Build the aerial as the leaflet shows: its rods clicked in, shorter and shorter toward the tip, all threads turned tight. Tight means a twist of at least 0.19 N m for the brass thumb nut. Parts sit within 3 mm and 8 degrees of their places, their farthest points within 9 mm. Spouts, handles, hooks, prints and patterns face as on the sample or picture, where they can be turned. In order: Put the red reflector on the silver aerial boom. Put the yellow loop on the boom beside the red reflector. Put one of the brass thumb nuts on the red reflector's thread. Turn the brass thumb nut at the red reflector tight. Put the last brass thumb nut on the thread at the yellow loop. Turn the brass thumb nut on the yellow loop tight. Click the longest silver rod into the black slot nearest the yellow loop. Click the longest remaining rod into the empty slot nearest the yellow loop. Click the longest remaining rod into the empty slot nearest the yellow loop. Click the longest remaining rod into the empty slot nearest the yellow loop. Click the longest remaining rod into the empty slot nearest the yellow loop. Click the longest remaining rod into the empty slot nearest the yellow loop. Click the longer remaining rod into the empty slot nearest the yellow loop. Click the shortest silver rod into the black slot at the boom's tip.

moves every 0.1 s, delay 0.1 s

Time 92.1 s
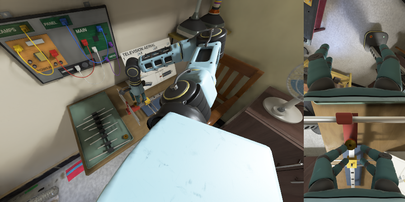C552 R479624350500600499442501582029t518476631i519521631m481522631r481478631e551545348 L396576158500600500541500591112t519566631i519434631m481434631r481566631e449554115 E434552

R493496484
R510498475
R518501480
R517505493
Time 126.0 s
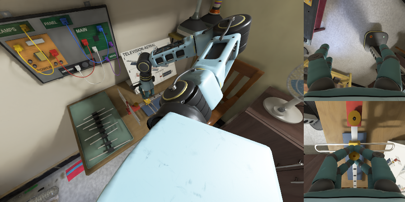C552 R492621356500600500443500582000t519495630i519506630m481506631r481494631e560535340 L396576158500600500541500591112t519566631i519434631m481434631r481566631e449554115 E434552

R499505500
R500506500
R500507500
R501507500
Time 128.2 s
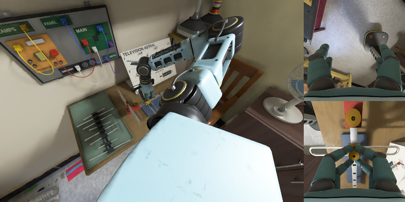C552 R492627356500600499443501582011t519486631i519513630m481512631r481488631e558536342 L396576158500600500541500591112t519566631i519434631m481434631r481566631e449554115 E434552

Rt500495500i500507500m500508500r500491500
Rm500503500r500497500
R502499500r500501500
R504494498
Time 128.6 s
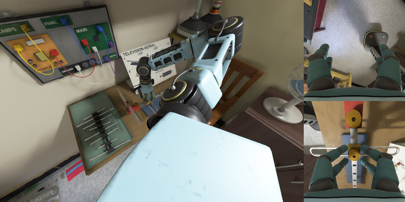C552 R492626356500600499443501582028t519478631i519522631m481522631r481477631e558536342 L396576158500600500541500591112t519566631i519434631m481434631r481566631e449554115 E434552

R507489495
R510492496
R513498499
R518502505
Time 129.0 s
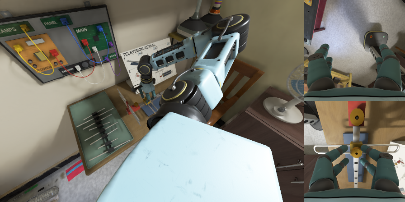C552 R494624355500600499443501582028t519478631i519522631m481522631r481478631e560535340 L396576158500600500541500591112t519566631i519434631m481434631r481566631e449554115 E434552

R522502511
R525498510i500498500
R523495508i500494500
R508495516i500492499
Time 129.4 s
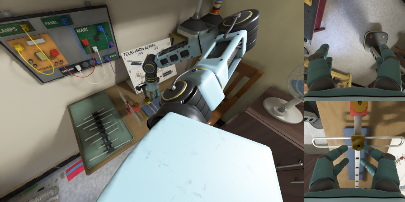C552 R500624357500600499443500582034t519478631i519528632m481522631r481478631e563532337 L396576158500600500541500591112t519566631i519434631m481434631r481566631e450554115 E434552

R491497526i500492499
R484502520i500498500
R485506506
R484506491
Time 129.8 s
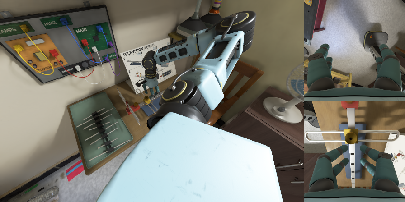C552 R498624363500600499443501582026t519478631i519521631m481522631r481478631e561533338 L396576158500600500541500591112t519566631i519434631m481434631r481566631e449554115 E434552

R481503484i500501500
R478498486t500501500
R478496490t500503500
R493496484t500504500
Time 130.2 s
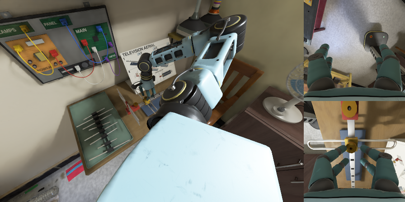C552 R492624360500600499442501582030t518475631i519521631m481522631r481478631e558535342 L396576158500600500541500591112t519566631i519434631m481434631r481566631e448554115 E434552

R510498475t500504499
R518501480t500501500
R517505493
R517505507t500499500
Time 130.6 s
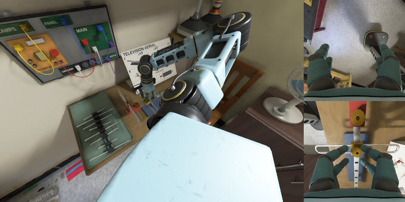C552 R494624354500600500443500582027t518479631i519522631m481522631r481478631e560533340 L396576158500600500541500591112t519566631i519434631m481434631r481566631e449554115 E434552

R520504515
R524500513e510493488
R524497511
R509498518
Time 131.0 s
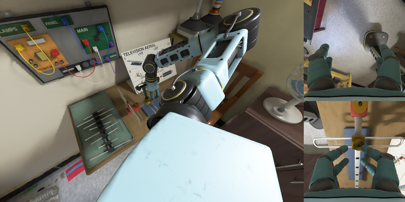C552 R500624357499600500443500582029t518478631i519524631m481522631r481478631e563531337 L396576158500600500541500591112t519566631i519434631m481434631r481566631e450554115 E434552

R492499527i500497500
R484502520i500499500
R484505505
R484506491
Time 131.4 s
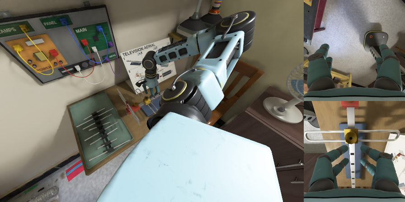C552 R498624363500600499443501582027t518478631i519522631m481522631r481478631e561533338 L396576158500600500541500591112t519566631i519434631m481434631r481566631e449554115 E434552

R481503484
R478498486
R478496490t501503500
R492496484t501504500
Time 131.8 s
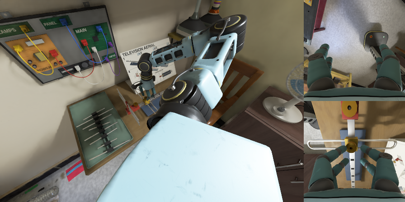C552 R492624360500600499442501582030t518475631i519522631m481522631r481478631e558535342 L396576158500600500541500591112t519566631i519434631m481434631r481566631e448554115 E434552

R509498475
R517501480
R517505493
R518505507t500499500
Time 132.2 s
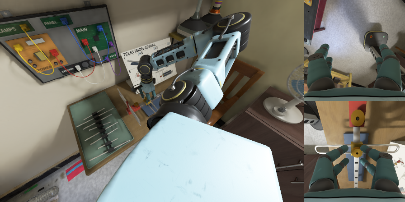C552 R494624354500600500443500582027t519479631i519522631m481522631r481478631e560534340 L396576158500600500541500591112t519566631i519434631m481434631r481566631e449554115 E434552

R521504515
R524500513
R523497510
R509497518
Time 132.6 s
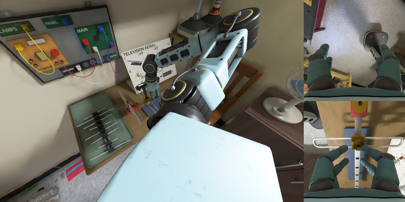C552 R500624358499600500443500582030t519478631i519524631m481522631r481478631e563531337 L396576158500600500541500591112t519566631i519434631m481434631r481566631e450554115 E434552

R492499527i500497500
R484502521i500499500
R485506505
R484505491
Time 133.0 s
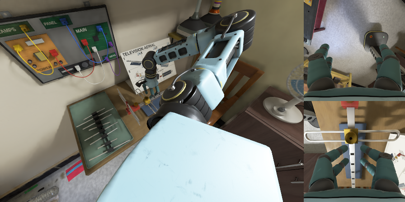C552 R498624363500600499443501582027t519478631i519521631m481522631r481478631e561532338 L396576158500600500541500591112t519566631i519434631m481434631r481566631e449554115 E434552

R481503484
R478498486
R478495490
R492496484t501505499e503503499
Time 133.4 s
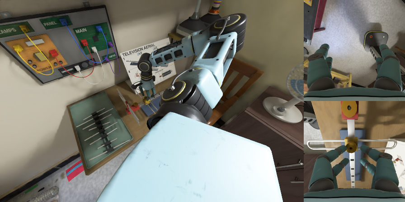C552 R492624360500600499442501582031t518475632i519521631m481522631r481478631e558535342 L396576158500600500541500591112t519566631i519434631m481434631r481566631e448554115 E434552

R509498475
R517502480t500501500
R517505493
R518505507
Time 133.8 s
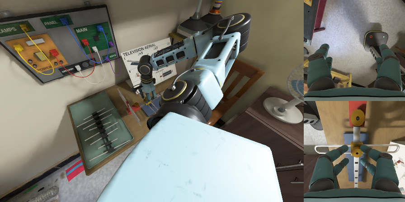C552 R494624354500600500443500582027t519479631i519521631m481522631r481478631e560534340 L396576158500600500541500591112t519566631i519434631m481434631r481566631e449554115 E434552

R521503515
R524500513
R523497510
R508497518
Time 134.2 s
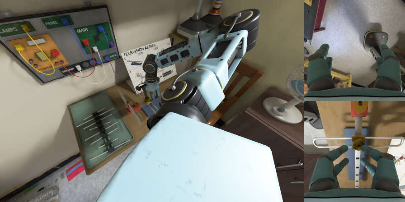C552 R500624357499600500443500582029t519478631i519524631m481522631r481478631e563532337 L396577158500600500541500591112t519566631i519434631m481434631r481566631e450554115 E434552

R492499527
R484502520
R485506505
R484506491
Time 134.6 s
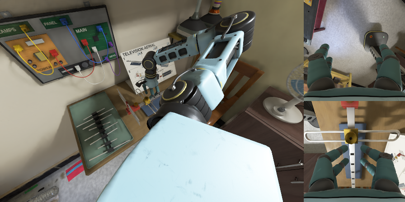C552 R498624363500600499443501582027t519478631i519522631m481522631r481478631e561533338 L396576158500600500541500591112t519566631i519434631m481434631r481566631e449554115 E434552

R481502484
R478498486
R478496490
R493496484t501504499
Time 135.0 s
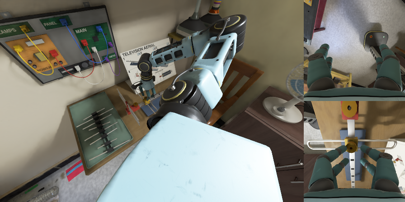C552 R492624360500600499442501582030t518475632i519522631m481522631r481478631e558535342 L396576158500600500541500591112t519566631i519434631m481434631r481566631e448554115 E434552

R510498475
R517502480t500501500
R517505493
R517505507t500499500
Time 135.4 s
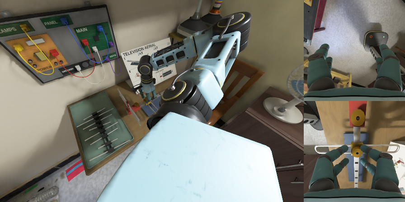C552 R494624354500600500443500582027t519479631i519522631m481522631r481478631e560534340 L396576158500600500541500591112t519566631i519434631m481434631r481566631e449554115 E434552

R520503515
R524500513
R525497508
R520498503
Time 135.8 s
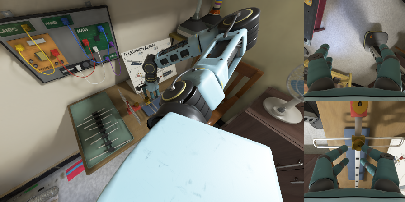C552 R500624357499600500443500582029t519478631i519524631m481522631r481478631e563531337 L396577158500600500541500591112t519566631i519434631m481434631r481566631e450554115 E434552

Ri500497500
R504498500
Ri500499500
Ri500501500
